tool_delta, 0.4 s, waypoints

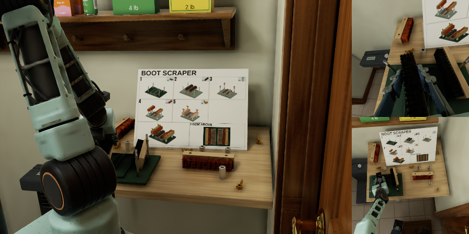R -254 500 1146, -3 71 71, 100 0 4, 39. Base. Camera 1414, -2 35 94, 100 5 0

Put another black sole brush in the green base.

R472493510480501520490 B500500500
